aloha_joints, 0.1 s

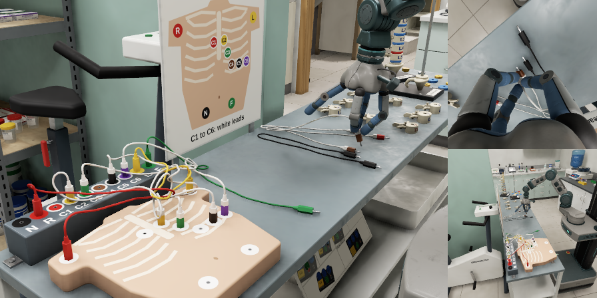R joints 77 -44 31 98 -5 48 -42, 464 -380 72, 8 2 -100, 97 22 8, 121, tips 0 -21 158, 10 0 153, 0 119 142, -10 0 154. Torso joints 546. Base. Camera 35 651 459, 58 -72 -39, -78 -63 0
[1.352, -0.763, 0.542, 1.704, -0.093, 0.837, -0.741, 0.75, 0.000, -0.021, 0.158, 0.010, 0.000, 0.153, 0.000, 0.119, 0.142, -0.010, 0.000, 0.154, 0.546, 0.000, 0.000, 0.000]

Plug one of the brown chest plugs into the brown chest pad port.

[1.352, -0.763, 0.542, 1.704, -0.093, 0.837, -0.741, 0.75, 0.000, -0.021, 0.158, 0.000, 0.000, 0.148, 0.000, 0.119, 0.142, 0.000, 0.000, 0.148, 0.546, 0.000, 0.000, 0.000]
